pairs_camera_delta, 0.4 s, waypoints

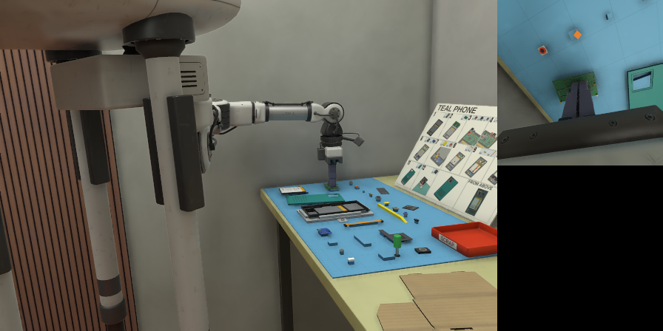R 268 55 1255, 6 98 21, -4 21 -98, 1. Base. Camera 346, -6 -98 -20

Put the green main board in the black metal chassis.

position x=-2 y=-16 z=-5 grip=-1
